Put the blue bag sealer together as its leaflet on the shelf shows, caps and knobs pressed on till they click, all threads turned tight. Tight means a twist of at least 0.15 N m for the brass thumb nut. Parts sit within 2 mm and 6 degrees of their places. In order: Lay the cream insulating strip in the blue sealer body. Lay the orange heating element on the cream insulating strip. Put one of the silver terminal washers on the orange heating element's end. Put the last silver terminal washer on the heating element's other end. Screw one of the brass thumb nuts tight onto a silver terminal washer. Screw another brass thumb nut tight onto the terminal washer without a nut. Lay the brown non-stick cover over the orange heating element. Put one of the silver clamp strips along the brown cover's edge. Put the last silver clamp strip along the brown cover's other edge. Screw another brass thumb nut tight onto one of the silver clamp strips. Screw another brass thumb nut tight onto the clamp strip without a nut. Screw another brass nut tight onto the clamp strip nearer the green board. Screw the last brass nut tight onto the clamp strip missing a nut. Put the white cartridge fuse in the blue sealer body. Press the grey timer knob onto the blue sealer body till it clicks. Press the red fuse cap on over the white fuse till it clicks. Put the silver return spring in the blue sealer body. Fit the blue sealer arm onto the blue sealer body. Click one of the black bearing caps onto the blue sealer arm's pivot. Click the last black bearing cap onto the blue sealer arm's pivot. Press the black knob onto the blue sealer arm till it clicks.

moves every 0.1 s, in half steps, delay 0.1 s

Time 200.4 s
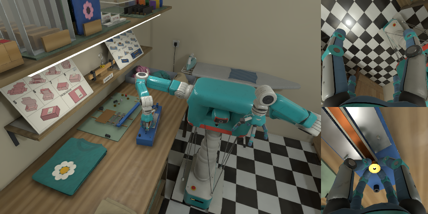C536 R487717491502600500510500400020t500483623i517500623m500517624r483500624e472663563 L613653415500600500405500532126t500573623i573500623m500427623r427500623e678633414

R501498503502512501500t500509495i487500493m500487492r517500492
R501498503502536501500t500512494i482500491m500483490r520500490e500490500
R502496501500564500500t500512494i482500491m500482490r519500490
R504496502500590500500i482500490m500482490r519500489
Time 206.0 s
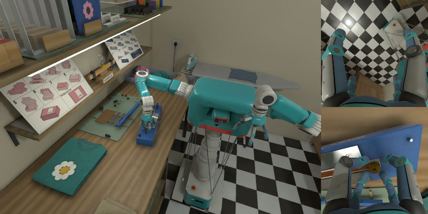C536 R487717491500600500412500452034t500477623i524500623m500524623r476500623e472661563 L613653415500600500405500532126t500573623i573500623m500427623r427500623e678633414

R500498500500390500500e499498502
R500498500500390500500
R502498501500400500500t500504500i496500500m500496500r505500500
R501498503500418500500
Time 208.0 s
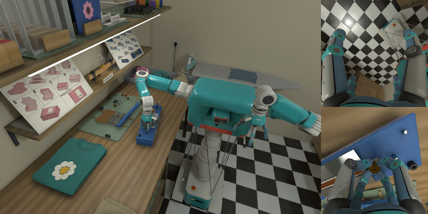C536 R487717491500600500402500482017t500485622i515500623m500516623r485500623e472661563 L613653415500600500405500532126t500573623i573500623m500427623r427500623e678633414

R501496503502610501500t500515492i477500486m500478487r523500486
R501496503502610501500e500484496
R499496502500610500500
R501496503500610500500
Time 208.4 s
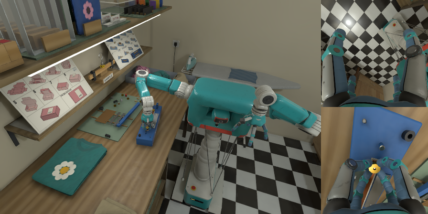C536 R487717491499600501427499569016t500485622i515500623m500515622r485500623e472659562 L613653415500600500405500532126t500573623i573500623m500427623r427500623e678633414

R501496503500610500500
R501496503500610500500
R501496503500610500500e502486496
R501496503502610501500
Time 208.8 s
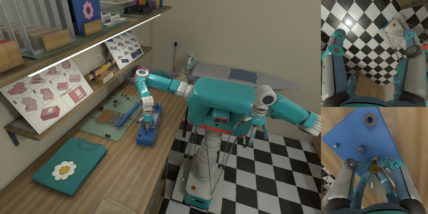C536 R487717491500600501502499600016t500485622i515500623m500515622r485500623e472658562 L613653415500600500405500532126t500573623i573500623m500427623r427500623e678633414

R501496503502610501500
R501496503500610500500
R501496503500610500500
R501496503500612500500
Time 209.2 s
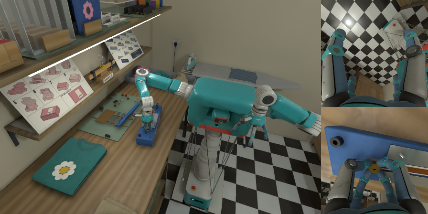C536 R487717491500600502575499566016t500485622i515500623m500515622r485500623e472656561 L612653415500600500405500532126t500573623i573500623m500427623r427500623e678632414

R501496503500612500500
R501496503500596500500e502494501
R502496501500568500500t500513493i480500488m500480488r521500488
R502496501500546500500r522500487
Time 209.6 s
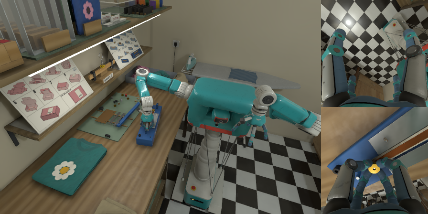C536 R487717492501600502600499498016t500486622i514500622m500515622r485500623e472656562 L613653415500600500405500532126t500573623i573500623m500427623r427500623e678633414

R499496502500538500500t500515492i479500487m500479487r524500486
R499496502500536500500
R500496500500538500500
R500496500500538500500
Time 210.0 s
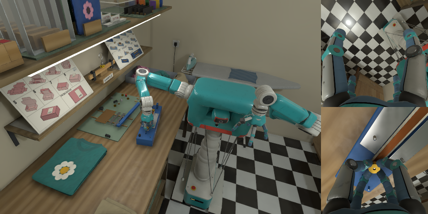C536 R487717491501600501595499469015t500486622i514500622m500515622r485500623e472656562 L613653415500600500405500532126t500573623i573500623m500427623r427500623e678633414

R501498503500496500500
hold
hold
hold
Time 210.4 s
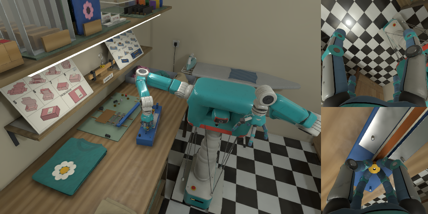C536 R487717491501600501595499468015t500486622i514500622m500515622r485500623e472656562 L613653415500600500405500532126t500573623i573500623m500427623r427500623e678633414

hold
R499498502500506500500
R499498502500512500500
R501498503500512500500
R501498503500508500500
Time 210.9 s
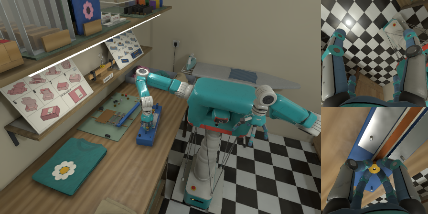C536 R487717491501600501593499463015t500486622i514500622m500515622r485500623e472656562 L613653415500600500405500532126t500573623i573500623m500427623r427500623e678633414

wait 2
Rt500511494i484499491m500484491r518499490
Rt500504498i494500497m500494497r507500497
Rt500499500i501500500m500501500r499500500
Rt500498500i502500500m500502500r498500500
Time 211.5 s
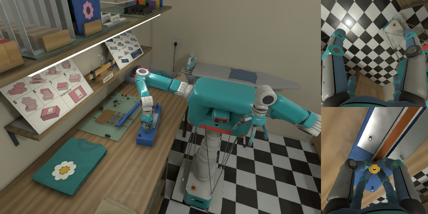C536 R487717491501600501592499461016t500485622i514500622m500515622r485500623e472656562 L613653415500600500405500532126t500573623i573500623m500427623r427500623e678633414

Rt500497500i503500500m500503500r497500500
R500498500t500496500i504500500m500504500r497500500
Rt500495500i506500500m500505500r495500499
hold
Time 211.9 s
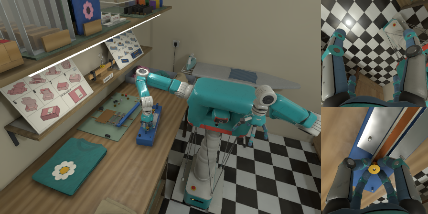C536 R487717492501600502592499461024t500481623i518500622m500519622r481500623e472656562 L613653415500600500405500532126t500573623i573500623m500427623r427500623e678633414

Rr497500500
Ri502500501
Rm500501501
hold
Rt500499500
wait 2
R501490503t500498501i502500500m500502500r499500500
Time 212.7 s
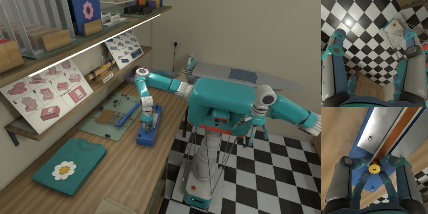C536 R487717491501600501592499461032t500477623i523500623m500523623r477500623e472656562 L613653415500600500405500532126t500573623i573500623m500427623r427500623e678633414

R501482503
R500476500t500499500
R500472500r499500500
R502470501
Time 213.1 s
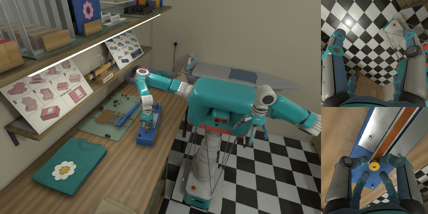C536 R487714491501600501592499461035t500476623i524500623m500524623r476500623e472657562 L613653415500600500405500532126t500573623i573500623m500427623r427500623e678633414

R501472503
R501482503
hold
hold
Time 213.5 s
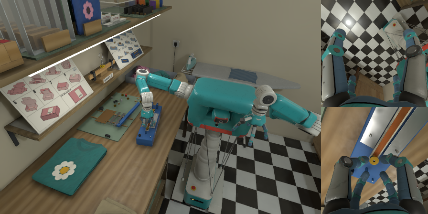C536 R487709492501600501592499461035t500476623i525500623m500525623r476500623e472657562 L613653415500600500405500532126t500573623i573500623m500427623r427500623e678633414

Rt500499500r499500500
Rt500487503i512500503m500512503r487500503
Rt500459502i541500502m500541502r459500502
Rt500437490i565500489m500565489r436500489
Rt500437476i567500473m500567473r433500473
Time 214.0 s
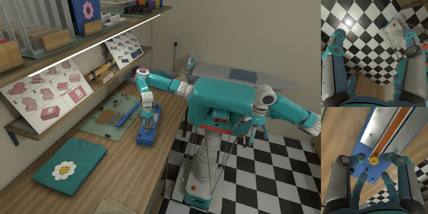C536 R487709492501600501592499461063t500461626i537500627m500537627r462500627e472657562 L613653415500600500405500532126t500573623i573500623m500427623r427500623e678633414

Rt500457473i546500471m500546471r454500472
Rm500523480
Ri509500490
hold
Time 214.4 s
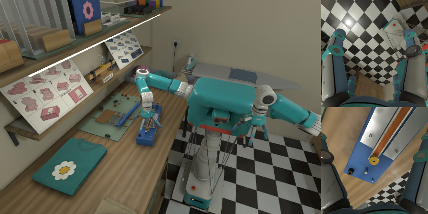C536 R487709492501600501592499461126t500397602i601500604m500602603r398500602e472657562 L613653415500600500405500532126t500573623i573500623m500427623r427500623e678633414

R498498504500496500500t500502502i498500503m500496504r503500504
R483498518500478500500t500511509i489500509m500487510r512500510
R465498535500456500500t500510508i488500509m500489509
R446498552500434500500t500506503i487500509m500491506r510500507e518558551
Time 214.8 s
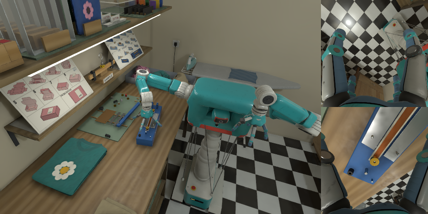C536 R486709493501600501595499467126t500401605i600500605m500599605r400500605e473659564 L613653415500600500405500532126t500573623i573500623m500427623r427500623e678633414

R435498564500418500500i488500509m500489508r511500508e525558555
R432498570500410500500t500499497i488500509m500488509r512500508e530550558
R431498571500406500500t500506504i489500507e532520554
R428498572501406503500t500512509m500492505r507500504e532512550
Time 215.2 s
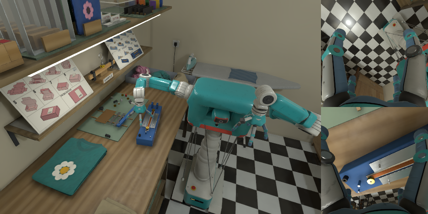C536 R472709506501600501597498525126t500407610i585500616m500586616r414500615e478672576 L613653415500600500405500532126t500573623i573500623m500427623r427500623e678633414

R429496570501406503500t500512509m500495503r505500503e527516538
R431498571502406501500t500506503i489500505m500486506r511500505e525492537
R429498570502404501500t500501500i501500500m500498501r500500501e523482533
R430496569502404501500t500504502i495500502m500493502r506500502
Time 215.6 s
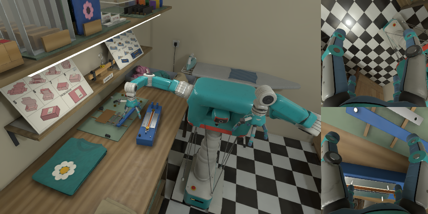C536 R456710521500600501558499582126t500420619i576500621m500577621r423500620e484673586 L613653415500600500405500532126t500573623i573500623m500427623r427500623e678633413

R430498569500406500500t500503503i504500498m500504498r498500499
R434498566500410500500
R441498561502418501500t500501501r497500499
R452498549502434501500
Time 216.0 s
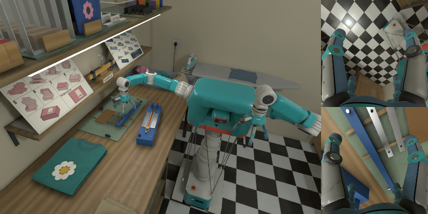C536 R441709536500600501492499600126t500422621i575500621m500575622r425500621e487672589 L613653415500600500405500532126t500573623i573500623m500427623r427500623e678633414

R467498534500454500500
R480498519500472500500
hold
R499498502
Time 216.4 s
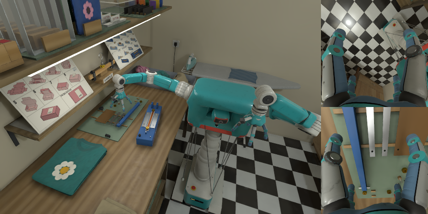C536 R433709544500600501456499590126t500423621i577500621m500576621r423500621e487671590 L613653415500600500405500532126t500573623i573500623m500427623r427500623e678633414

hold
hold
B504500500
B517500501
B531500502
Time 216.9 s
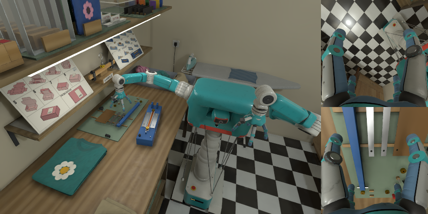C536 R433709543499600501455499589126t500423621i577500621m500577621r423500621e487671589 L613653415500600500405500532126t500573623i573500623m500427623r427500623e677633413

B539500503
B538500504
B529500505
B514500504
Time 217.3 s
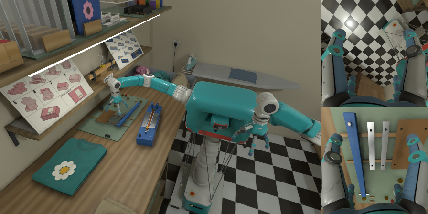C536 R428709528500600501455499589126t500423621i577500621m500577621r423500621e482671574 L607654399500600501405500532126t500573623i573500623m500427623r427500623e673633399

hold
hold
hold
hold
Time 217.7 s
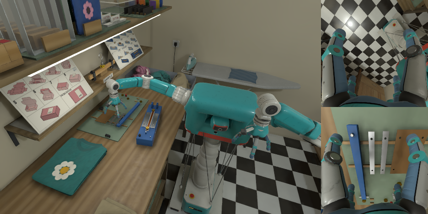C536 R427709524499600501455499589126t500423621i577500621m500577621r423500621e481671570 L607653397500600500405500531126t500573623i573500623m500427623r427500623e672633396

hold
hold
hold
hold
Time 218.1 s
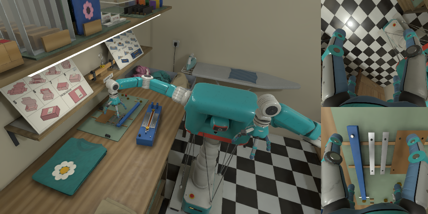C536 R426709524499600501455499589126t500423621i577500621m500577621r423500621e481671570 L607653397500600500405500531126t500573623i573500623m500427623r427500623e672633396

R485508506
R468516512502500505500
R455512516505498516500
R447502517510498528500
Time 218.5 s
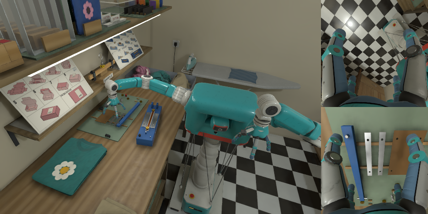C536 R423711525498600501455498589126t500423621i577500621m500577621r423500621e480671569 L607653397500600500405500531126t500573623i573500623m500427623r427500623e672633396

R446498518511500534500e502504501 Le500500500
R448498519511500534500e504520502
R446498518511500534500e501522498
R446500518511500534500
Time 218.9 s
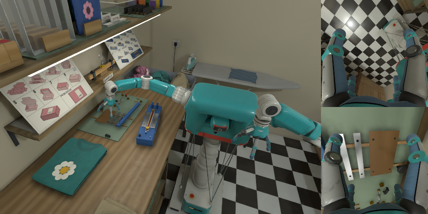C536 R411712529475597509456481588126t500423621i577500621m500577621r423500621e480673569 L607653397500600500405500531126t500573623i573500623m500427623r427500623e672633396

R455514516509500525500
R467532514506500515500
R481532505
R495524502500500500500
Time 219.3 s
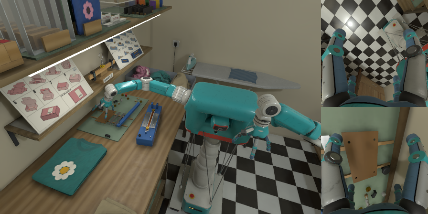C536 R400716532458590515461468586126t500423621i577500621m500577621r423500621e480675569 L607653397500600500405500531126t500573623i573500623m500427623r427500623e673632396

R501512503
R501502503498500499500
hold
hold
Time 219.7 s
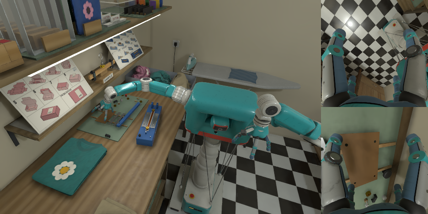C536 R399719532458590514461468587126t500423621i577500621m500577621r423500621e480676569 L607653397500600500405500531126t500573623i573500623m500427623r427500623e673632396

R502502501
R501506498499500497500
R501510498498500495500
R501516498497500494500
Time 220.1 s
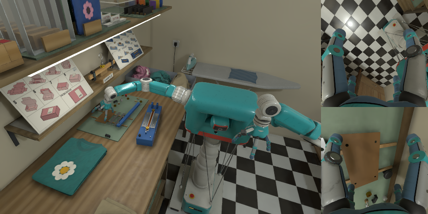C536 R399720532459590514461469587126t500423621i577500621m500577621r423500621e480677568 L607653397500600500405500531126t500573623i573500623m500427623r427500623e673632396

R501522498495500488500
R501526498494500483500
R501526498493498476500
R500524500490500469500
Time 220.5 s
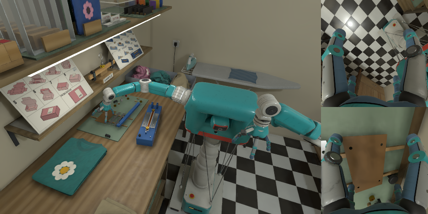C536 R400725532467594511459475588126t500423621i577500621m500577621r423500621e478678566 L607653397500600500405500531126t500573623i573500623m500427623r427500623e673632396

R499516502489500471500
R499508502491500475500
R499504502494500478500
R500502500495500481500
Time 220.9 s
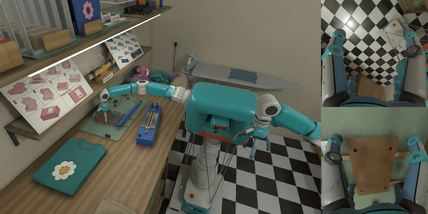C536 R400729532488599504455491589126t500423621i577500621m500577621r423500621e473678559 L607653397500600500405500531126t500573623i573500623m500427623r427500623e673632396

R500504500494500485500
R499506502496500491500
hold
hold
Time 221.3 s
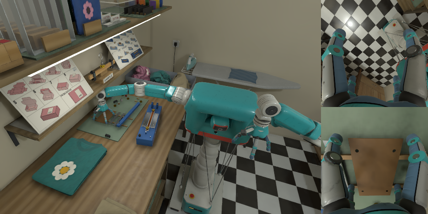C536 R400730531499600500454499589126t500423621i577500621m500577621r423500621e470678553 L607653397500600500405500531126t500573623i573500623m500427623r427500623e673632396

hold
R500500500
R499504502
R499508502502500501500
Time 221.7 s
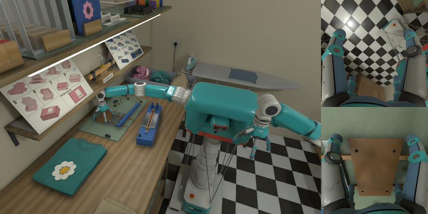C536 R400731532499600500454500589126t500423621i577500621m500577621r423500621e470678553 L607653397500600500405500531126t500573623i573500623m500427623r427500623e673632396

R499508502
R499506502
R499506502
R502508501
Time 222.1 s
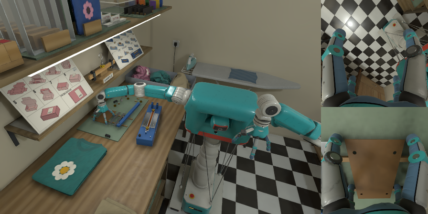C536 R399733532499600501454499589126t500423621i577500621m500577621r423500621e470679552 L607653397500600500405500531126t500573623i573500623m500427623r427500623e673632396

R502508501
R501508503
R500498500
Rt500501500
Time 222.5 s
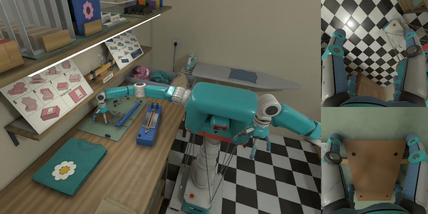C536 R399734532499600500454499589126t500422621i577500621m500577621r423500621e470679552 L607653397500600500405500531126t500573623i573500623m500427623r427500623e673632396

hold
R501498503
hold
hold
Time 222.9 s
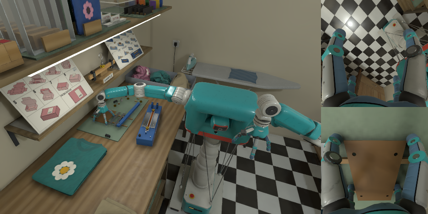C536 R400734531499600500454499589126t500423620i577500620m500577621r423500621e470679552 L607653397500600500405500531126t500573623i573500623m500427623r427500623e673632396

Rt500506503i496500502m500495502r505500502
hold
Ri496500502r505500502
Ri497500502m500495501
